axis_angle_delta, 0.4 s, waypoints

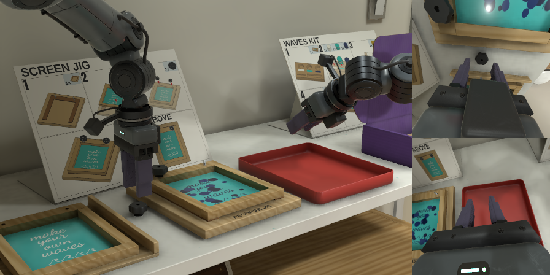R 458 -133 123, 78 13 -62, 17 -99 0, 34. L 436 263 61, 0 0 -100, -100 -7 0, 50. Base. Camera -548 622 450, 85 -44 -27, -46 -89 -1

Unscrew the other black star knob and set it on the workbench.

right position: 0.0 0.0 0.0
left position: 1.6 -1.6 2.2; rotation: 0.00 0.00 -1.00 43.9
base: 0.0 0.0 0.0
